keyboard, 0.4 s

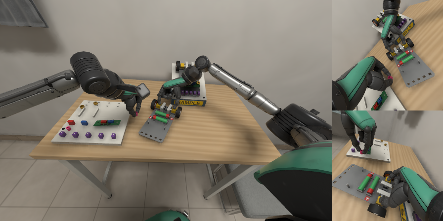R 30 352 413, -12 94 -31, -93 0 36, 37, tips 15 11 124, 15 82 125, 6 43 75, -10 40 66, -21 39 59. L -90 311 312, 1 100 0, -32 1 -95, 0, tips 15 -35 124, 16 -57 126, 7 -44 66, -10 -42 59, -22 -41 54. Base. Head -24 34. Camera 1254, 5 69 72, 100 -7 0

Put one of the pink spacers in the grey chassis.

R> x4 L> d87 f6 s13 e2
